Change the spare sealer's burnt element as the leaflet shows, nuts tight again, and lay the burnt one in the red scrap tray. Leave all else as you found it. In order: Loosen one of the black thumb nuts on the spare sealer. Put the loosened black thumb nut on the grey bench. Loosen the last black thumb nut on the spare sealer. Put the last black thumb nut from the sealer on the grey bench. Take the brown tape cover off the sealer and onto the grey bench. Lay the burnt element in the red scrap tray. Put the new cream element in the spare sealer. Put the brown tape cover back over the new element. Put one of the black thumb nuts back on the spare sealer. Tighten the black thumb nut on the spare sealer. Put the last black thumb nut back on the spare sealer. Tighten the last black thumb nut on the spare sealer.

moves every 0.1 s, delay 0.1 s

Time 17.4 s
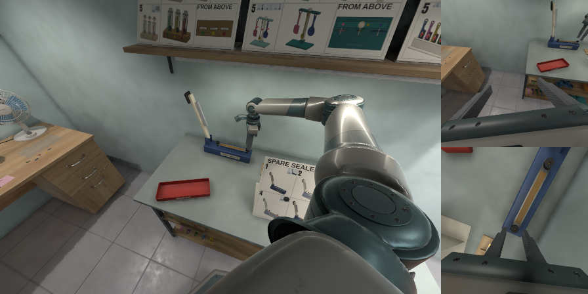C543 R548655415500600500503500600044e607564358 L357600270508563577600491497128e370601148 E464543

R500517500
R500522500
R500519500
R500512500500500501500
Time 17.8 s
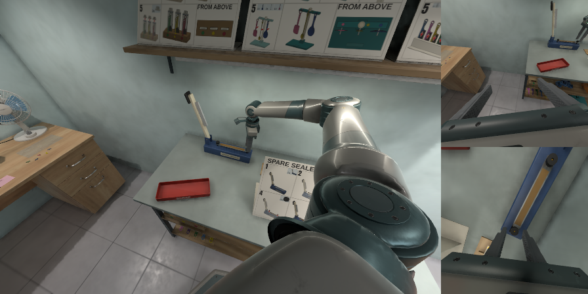C543 R547660415501600500503500600044e606565359 L357600270508563577600491497128e371601148 E464543

hold
hold
hold
hold
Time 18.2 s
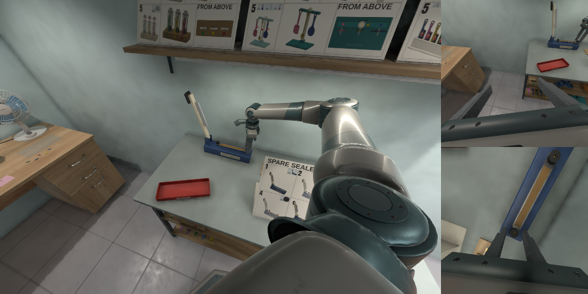C543 R547663415500600500503500600044e605567359 L357600270508563577600491497128e371601148 E464543

R500499499500500500460
R500499499500500500460
R500499499500500500460
R500499500500500500490
R501499499500500500490
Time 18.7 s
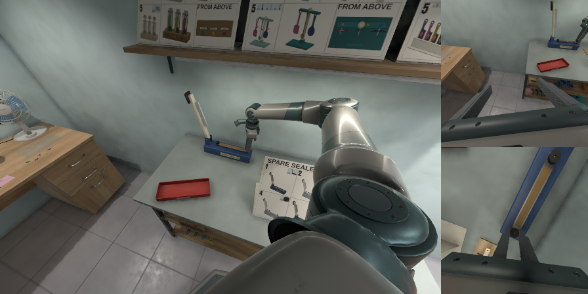C543 R547663415500600499503501600023e605567359 L357600270508563577600491497128e371601148 E464543

R501499499500500500490
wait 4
R500499500500477500500
R500499500501453500500e497498502
R500499500501434500500
